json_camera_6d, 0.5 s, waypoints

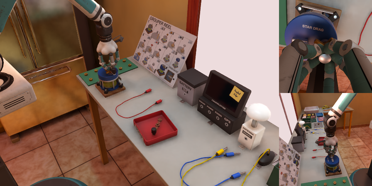R -157 -140 1277, 5 80 60, -15 60 -78, 16, tips 0 -16 146, 12 -9 145, 13 8 146, -3 17 146, -18 -3 147. Camera 810, -5 -80 -60
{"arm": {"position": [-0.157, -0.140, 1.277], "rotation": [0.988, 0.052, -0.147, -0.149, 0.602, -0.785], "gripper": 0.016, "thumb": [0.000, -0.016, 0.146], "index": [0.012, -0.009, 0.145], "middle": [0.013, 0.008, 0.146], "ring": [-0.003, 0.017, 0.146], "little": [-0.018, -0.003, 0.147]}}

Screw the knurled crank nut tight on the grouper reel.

{"arm": {"position": [-0.155, -0.140, 1.275], "rotation": [0.814, 0.318, -0.487, -0.579, 0.514, -0.633], "gripper": 0.000, "thumb": [0.001, 0.002, 0.135], "index": [-0.009, 0.003, 0.129], "middle": [-0.007, -0.010, 0.129], "ring": [0.006, -0.008, 0.129], "little": [0.009, 0.006, 0.129]}}
